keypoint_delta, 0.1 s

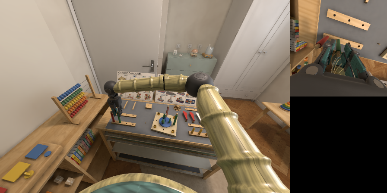R -209 555 510, 0 100 0, 99 0 -17, 29. Base. Camera 700, 0 61 79, 100 0 0

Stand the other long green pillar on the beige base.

R500503500500500499500500499 B500500500
